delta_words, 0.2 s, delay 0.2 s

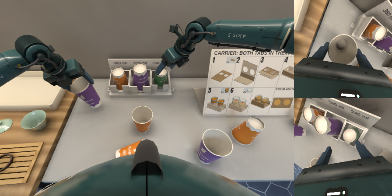R 77 359 484, -37 88 29, 76 11 65, 75. L -270 383 409, 15 93 35, 95 -23 22, 82. Base. Head 0 49. Camera 554, 0 75 66, 100 0 0

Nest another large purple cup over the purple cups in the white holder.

R right 7 up 20 near 38 tipnear 8 cw 4 tipleft 15 L right 48 up 28 near 20 tipaway 3 cw 3 tipright 16 close 3 B500500500 E500500
